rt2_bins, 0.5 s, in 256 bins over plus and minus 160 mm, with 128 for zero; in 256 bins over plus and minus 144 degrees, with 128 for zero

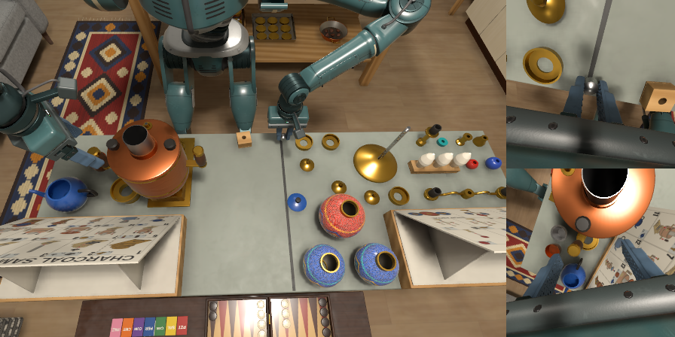R 497 -186 303, -15 18 -97, 77 63 0, 84. L 316 257 53, 1 0 -100, 0 -100 0, 19. Base. Camera 777 129 770, -43 4 -90, 3 100 2

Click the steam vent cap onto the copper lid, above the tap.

0 135 88 30 134 133 132 36 141 56 201 128 128 128 254 128 128 128
